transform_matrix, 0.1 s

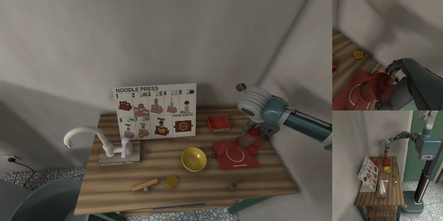R 448 -397 1029, 0 1 -100, 7 -100 -1, 73, tips 15 1 124, 24 89 125, 7 88 126, -10 41 58, -22 41 53. Base. Camera 131 -11 1542, 66 -5 -75, -7 -100 0
matrix: 0.998 0.070 0.001 0.448 0.070 -0.997 0.007 -0.397 0.001 -0.007 -1.000 1.029; gripper: 0.073; thumb: 0.015 0.001 0.124; index: 0.024 0.089 0.125; middle: 0.007 0.088 0.126; ring: -0.010 0.041 0.058; little: -0.022 0.041 0.053
base: 0.000 0.000 0.000

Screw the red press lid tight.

matrix: 0.997 0.072 0.001 0.448 0.072 -0.997 0.007 -0.397 0.001 -0.007 -1.000 1.029; gripper: 0.077; thumb: 0.014 0.001 0.124; index: 0.024 0.092 0.125; middle: 0.007 0.092 0.126; ring: -0.010 0.040 0.062; little: -0.022 0.040 0.056
